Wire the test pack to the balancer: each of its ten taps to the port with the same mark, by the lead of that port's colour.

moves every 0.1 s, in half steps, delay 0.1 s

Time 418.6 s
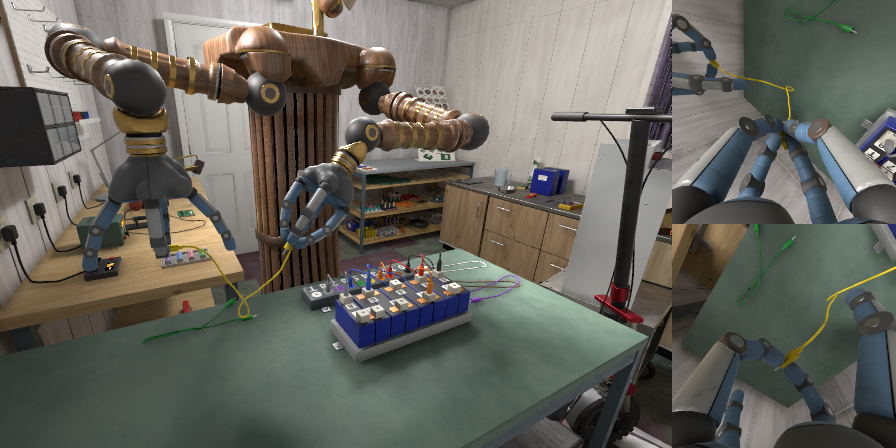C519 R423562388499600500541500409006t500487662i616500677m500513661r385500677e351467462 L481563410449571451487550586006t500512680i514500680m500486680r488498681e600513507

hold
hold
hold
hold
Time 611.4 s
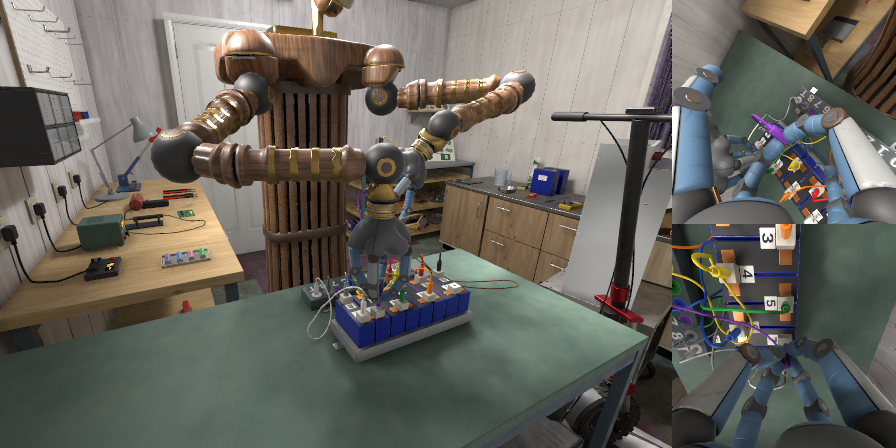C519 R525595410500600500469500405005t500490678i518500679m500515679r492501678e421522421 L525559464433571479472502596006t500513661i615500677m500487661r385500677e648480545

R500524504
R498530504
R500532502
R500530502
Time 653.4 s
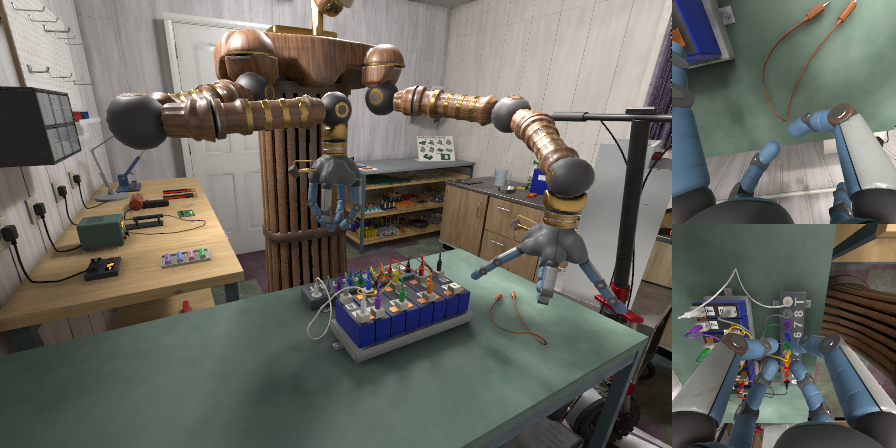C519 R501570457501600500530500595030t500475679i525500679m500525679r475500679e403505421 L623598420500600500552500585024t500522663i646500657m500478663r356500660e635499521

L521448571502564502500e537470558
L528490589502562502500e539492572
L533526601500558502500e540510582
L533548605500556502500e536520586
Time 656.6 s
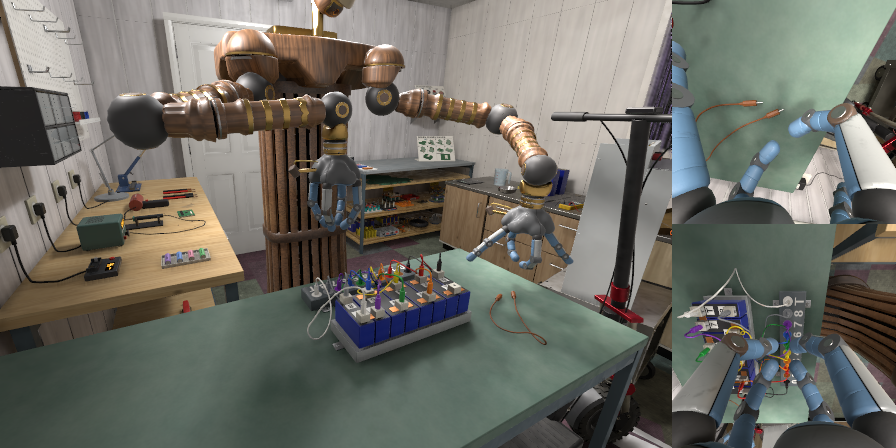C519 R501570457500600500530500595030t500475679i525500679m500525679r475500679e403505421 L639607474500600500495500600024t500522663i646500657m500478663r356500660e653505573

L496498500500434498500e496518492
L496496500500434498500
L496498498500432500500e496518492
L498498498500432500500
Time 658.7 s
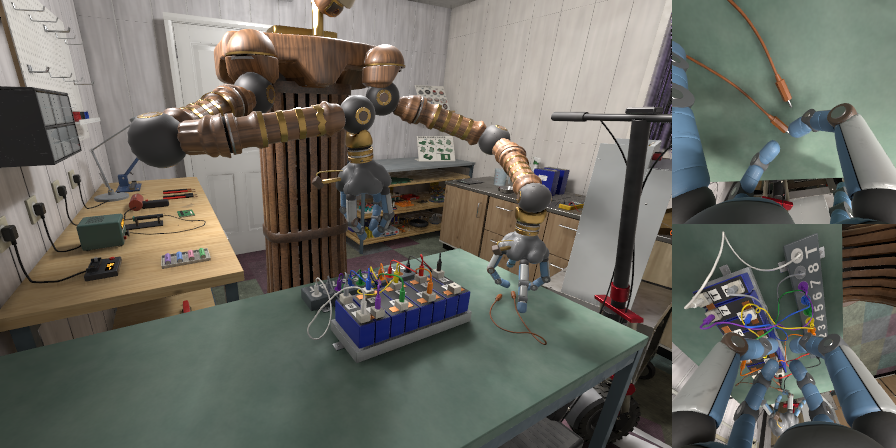C519 R525571447515598510560483578030t500475679i525500679m500525679r475500679e412515421 L637627470500600500407500535024t500522663i646500657m500478663r356500660e648524570

R604508451521544483500e554540503 L498518502
R606508451523546485500e558536503 L496514500
R606506451525544485500e562540507 L496506500
R604506451527542487500e564538509 L498500502
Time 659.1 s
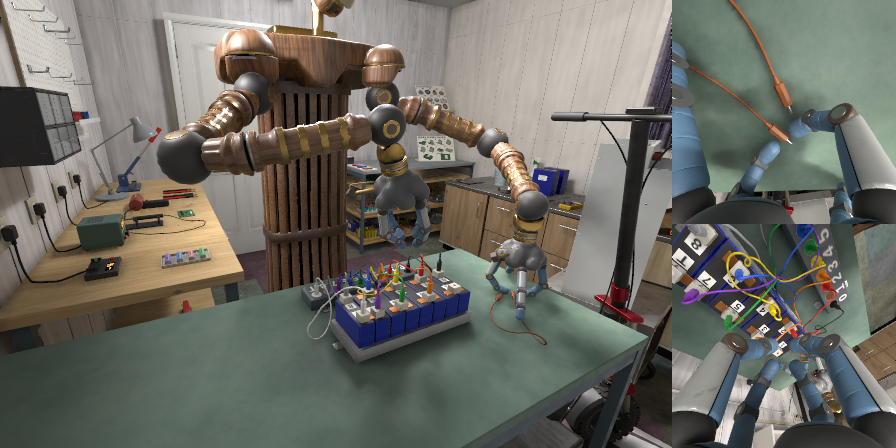C519 R550573437530593520579464549030t500475679i525500679m500525679r475500679e425524422 L637631470500600499407500536024t500522663i646500657m500478663r356500660e647527569

R604508451529544487500e569534511
R606510451531544489500e573532513
R604514451534540490500e579528514 Lt500500501
R602520453532538491500e583524518
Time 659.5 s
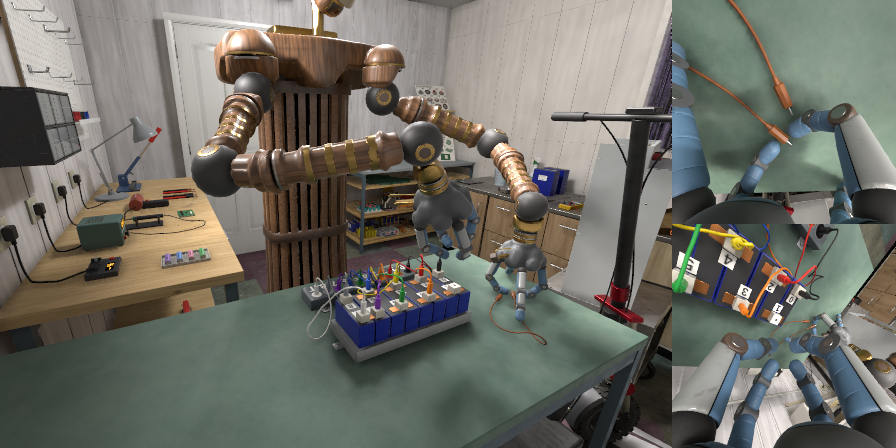C519 R574575427544585530586451512030t500475679i525500679m500525679r475500679e441530424 L637632470500600499407500536024t500522662i646500657m500478662r356500660e646527569

R594524456530536493500e581520520 Lm500500501
R582526462528530493500e575516521
R561522471522524493500
R541514480516518495500
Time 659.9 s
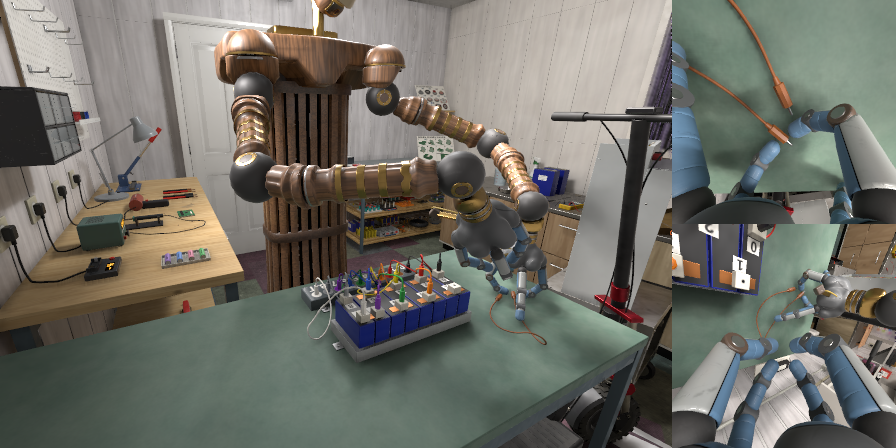C519 R596580418555575537583450478030t500475679i525500679m500525679r475500679e459534428 L637632470500600499407500536023t500521663i646500657m500478663r356500660e647527570

R520506489508510498500 Lt500501501
R504500498
hold
hold
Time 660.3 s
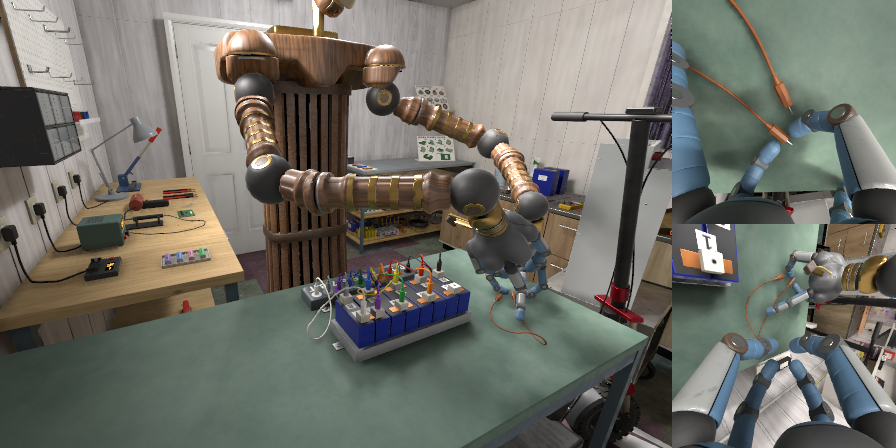C519 R602582415559571539581451467030t500475679i525500679m500525679r475500679e464535430 L637632470500600499407500536023t500521663i646500657m500478663r356500660e647527570

Lm499500500
hold
hold
R498496502
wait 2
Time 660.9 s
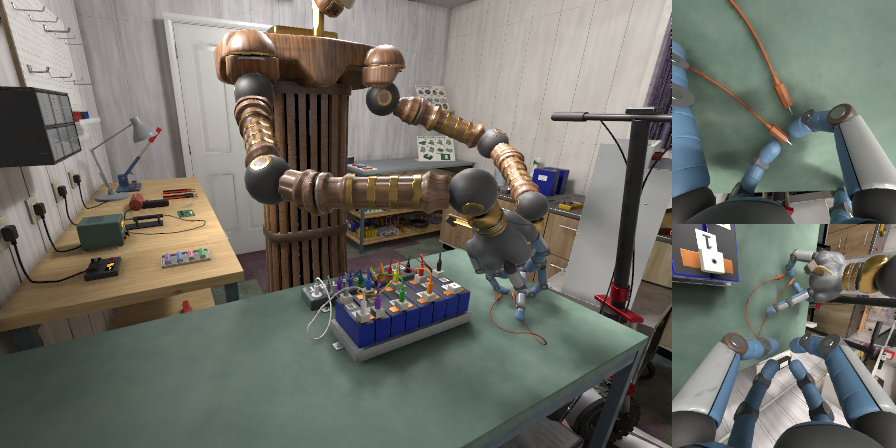C519 R602582415559571538580450467030t500475679i525500679m500525679r475500679e464535430 L637632470500600499407500536023t500521663i646500657m500478663r356500660e647527570

hold
Lt500495500m500505500r498500498
L496498500500502500500
Lt500495500
Lt500495500m500505500
Lt500495500m500505500
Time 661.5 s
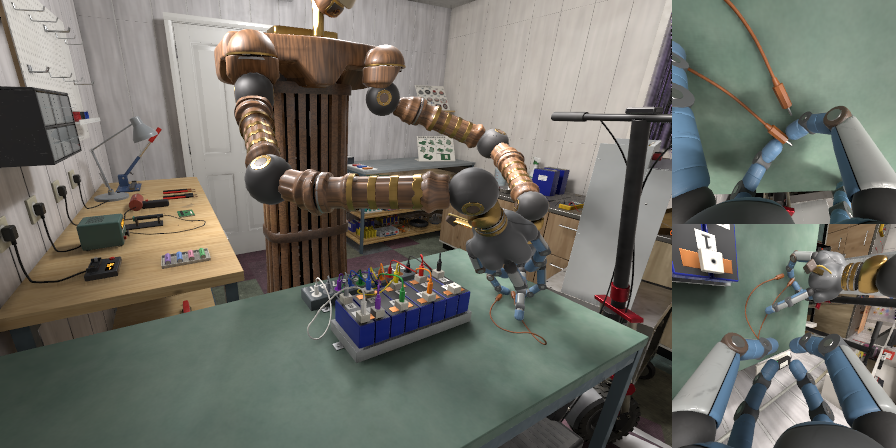C519 R602582415559571538580450467030t500475679i525500679m500525679r475500679e464535430 L637632470500600499407500536014t500517663i646500657m500483663r357500661e647527569

Lt500495500m500505500
Lt500499499i500500501m500503498
Lt500495495i495500505m500508493r500500499
L498500500t500492492i493500506m500514488r504500503
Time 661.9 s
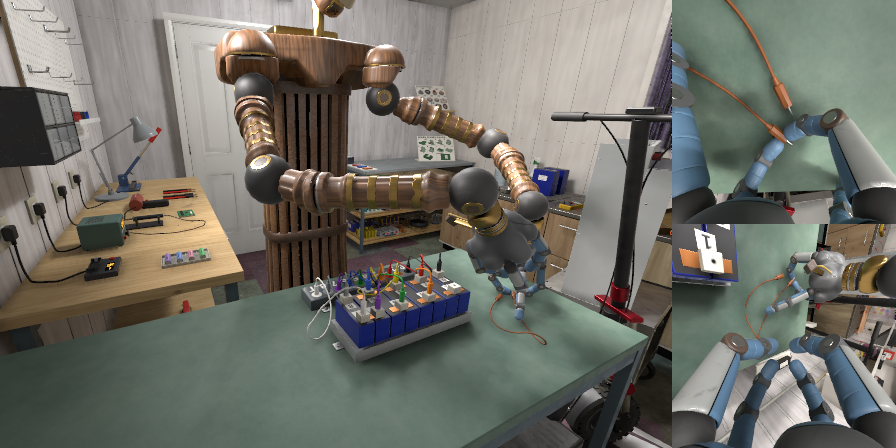C519 R602582415559571538580450467030t500475679i525500679m500525679r475500679e464535430 L637631470500600499407500536008t500513664i646500657m500485664r357500661e647527569

Lt500491492i491500508m500514488r507500506
Lt500491493i491500507m500514489r507500506
Li492500506r507500505
L498494502i492500506r507500505
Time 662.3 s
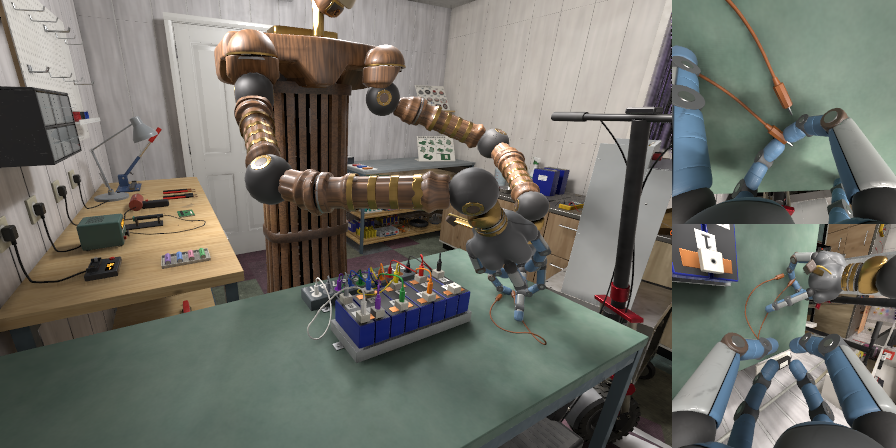C519 R602582415559571538580450467030t500475679i525500679m500525679r475500679e464535430 L637631470500600500407500536006t500513662i638500664m500487661r362500665e647527569

L498474502i492500506r507500505
L498450498i492500505
L497432488494506506500i497500502e510470502
L495424474491514514500e508474502
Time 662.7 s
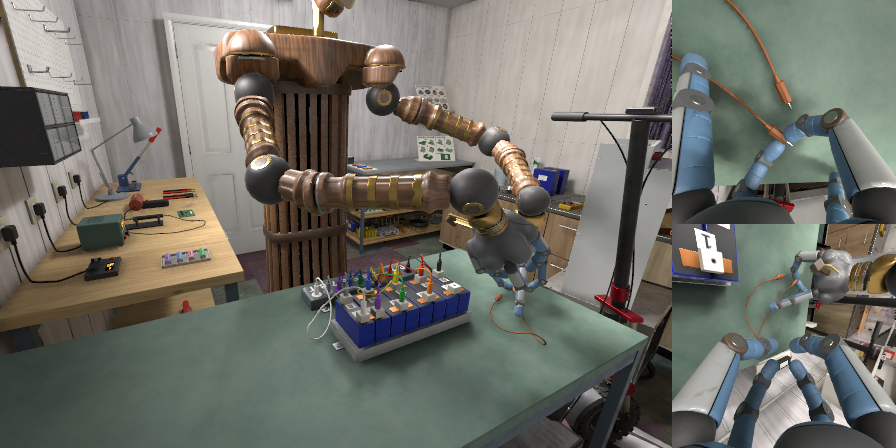C519 R603582415559571538580450467030t500475679i525500679m500525679r475500679e464535430 L637626470500600499407500536006t500513662i630500671m500487661r372500672e648525570

L496414456481526525500i497500501e504488504
L495408440472536535500i498500501e500502502
L495402430466540538500i497500501e496510494
L495400428462538536500i495500502e493516482
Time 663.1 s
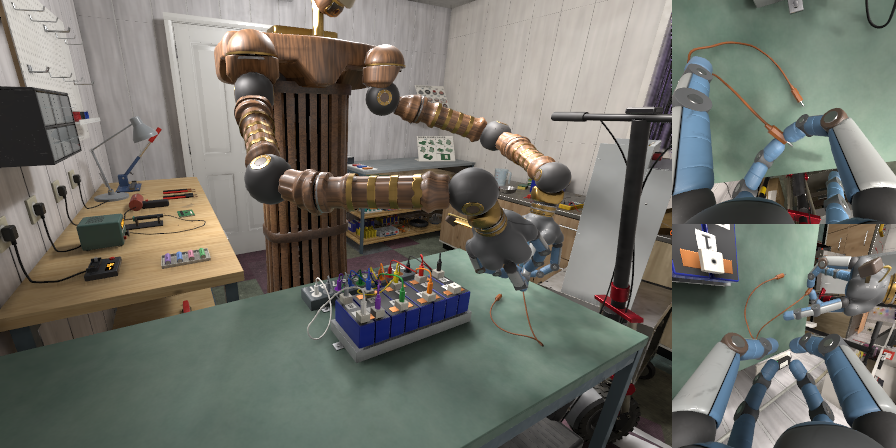C519 R602582415559571538580450467030t500475679i525500679m500525679r475500679e464535430 L636607460481597487416491554006t500513662i626500673m499487661r373500672e649520572

L493400428460536534500
L493404428455536532500i494500503
L483426431457530528500i494500503
L473456435463524522500
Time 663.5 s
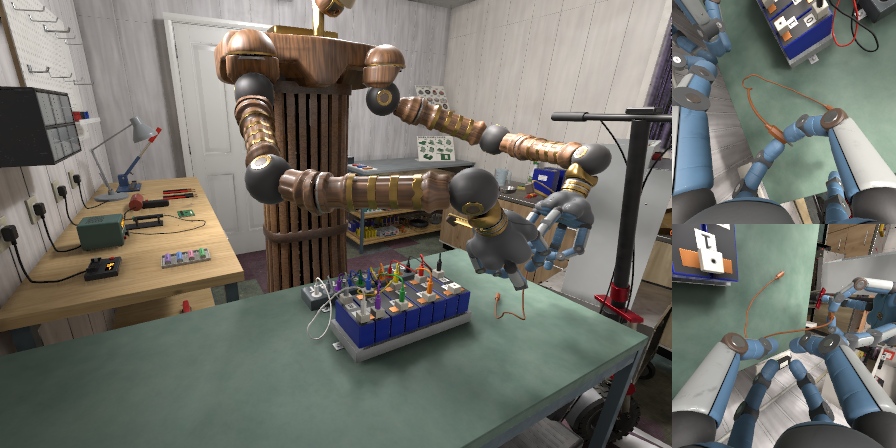C519 R602582415559571538580450467030t500475679i525500679m500525679r475500679e464535430 L635585443452582469438493578006t500513662i621500675m499487661r373500672e647525568

L457502446477514513500e476534453
L444540457e478530459
L440558463
L440558467
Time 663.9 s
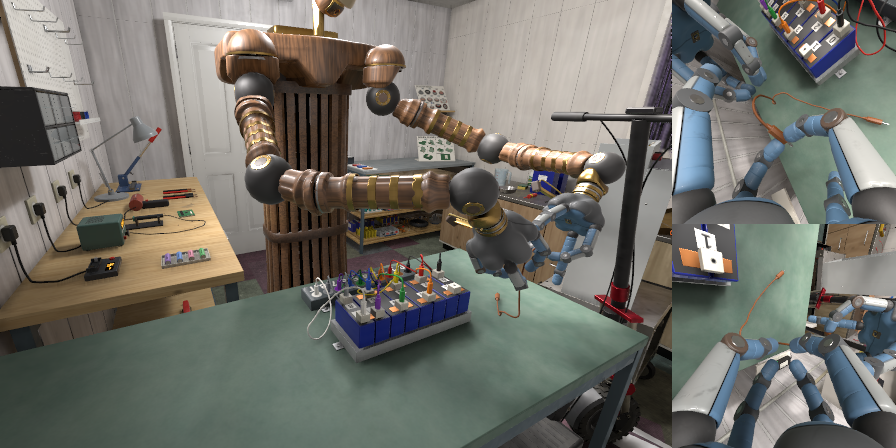C519 R603582415559571538580450467030t500475679i525500679m500525679r475500679e464535430 L626584431440570462448502585006t500513662i616500677m499487661r373500672e643532559

L442544469
L442528469e480514467
L447498474e491498470
L455474478
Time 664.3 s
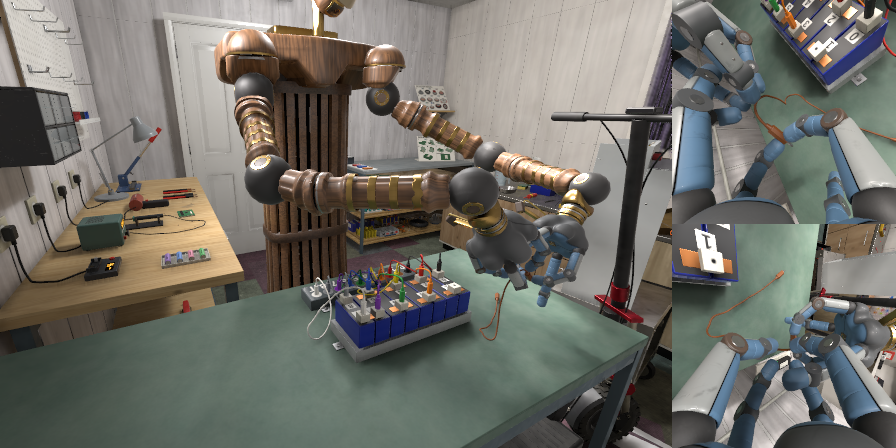C519 R602582415559571538580450467030t500475679i525500679m500525679r475500679e464535430 L614594423440570462448502585006t500513662i616500677m499487661r373500672e638537553

L463462482
L467464486
L480476491
hold
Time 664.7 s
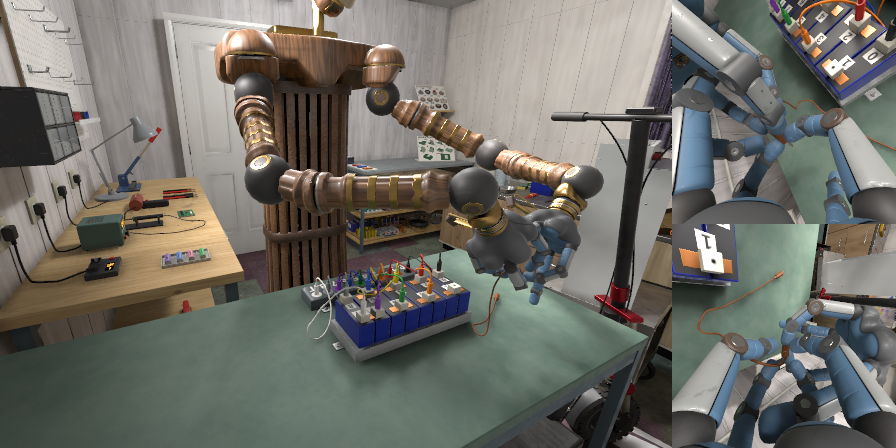C519 R602582415559571538580450467030t500475679i525500679m500525679r475500679e464535430 L606588418441571462447502585006t500513662i616500677m499487661r373500672e639535550

hold
hold
hold
Rt500505500i495500500m500495500r506500500
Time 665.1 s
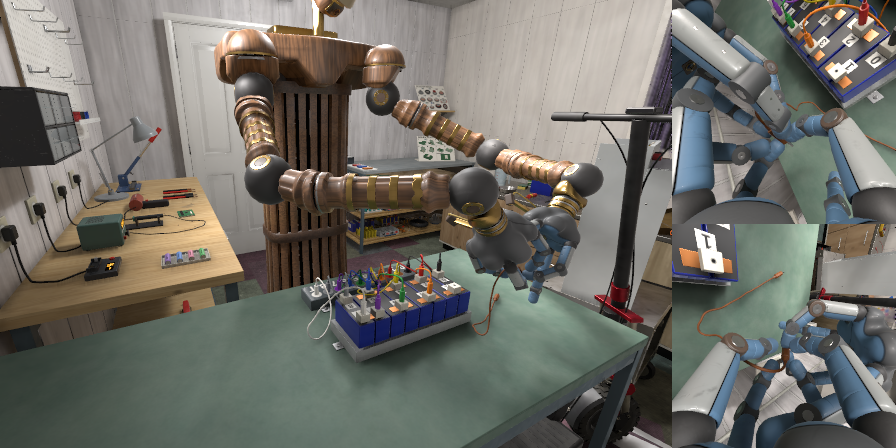C519 R602582415559571538580450467030t500475679i525500679m500525679r475500679e464535430 L605587417440570462447502585006t500513662i616500677m499487661r373500672e639535549

hold
Rt500505500i495500500m500494500r506500500
Rt500505500i494500500m500494500r506500500
Rt500505500i494500500m500493499r506500500
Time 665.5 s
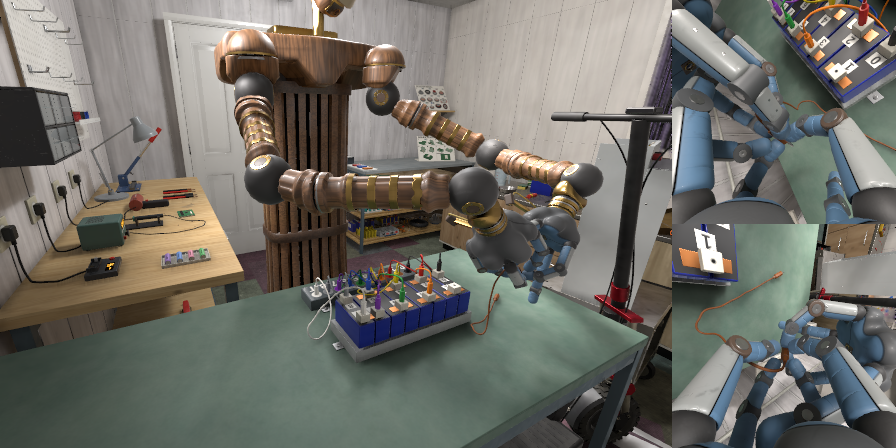C519 R602582415560571538580450467023t500480679i521500679m500522680r480500679e464535430 L605587417440570462447502585006t500513662i616500677m499487661r373500672e639535549

Rt500505500i494500500m500493499r506500500
Rt500506500i493500499m500492499r507500499
Rt500506499i492500498m500494499r507500499
Rt500501499i492500498m500499499r502500499 Li499500500m502514490
